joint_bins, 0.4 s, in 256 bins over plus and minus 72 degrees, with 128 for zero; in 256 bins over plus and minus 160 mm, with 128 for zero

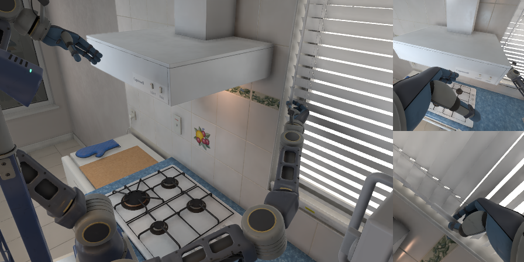R joints 21 73 94 60 10 -2 11, 941 99 649, 23 94 26, 97 -24 0, 0, tips 13 30 104, 14 49 105, 6 37 59, -8 34 52. L joints -7 -38 -29 66 3 100 47, 285 260 859, 48 -59 -65, -67 -73 17, 81, tips 13 10 103, 18 -89 104, 3 -89 105, -11 -90 102. Torso joints 768. Camera 151 -556 1041, 45 76 -47, 86 -50 1

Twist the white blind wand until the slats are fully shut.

126 124 127 147 126 73 127 0 128 128 128 128 128 128 128 128 126 128 128 127 128 128 128 128 128 128 128 255 128 128 128 128 128 128 128 128 128 128 128 128 128
